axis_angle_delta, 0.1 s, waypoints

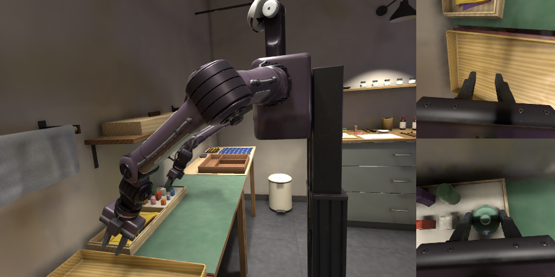R 641 -209 61, 56 0 -83, 0 -100 0, 50. L 517 415 126, 49 0 -87, -87 0 -49, 34. Base. Camera 64 925 519, 27 -95 -17, -96 -26 -7

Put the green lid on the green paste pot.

right position: 0.0 0.0 -0.3; rotation: 0.09 -0.98 -0.16 0.2; gripper: 4.2
left position: 0.0 0.0 0.0
base: 0.0 -0.1 0.0
